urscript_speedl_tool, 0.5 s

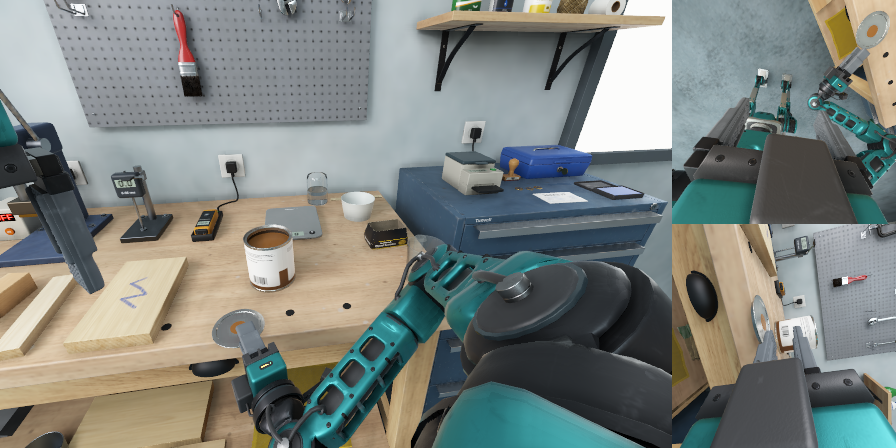R -152 414 373, -52 0 86, 0 -100 0, 26. L -209 129 134, 0 100 0, 58 0 81, 94. Camera 1335, 0 46 89, 100 0 0

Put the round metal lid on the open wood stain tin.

speedl(in_tool([-0.001, -0.071, 0.036, -0.01, 0.00, 0.00]), a=5) # right
rq_move(183) # right
speedl(in_tool([0.000, 0.000, 0.000, 0.00, 0.00, 0.00]), a=5) # left
rq_move(0) # left
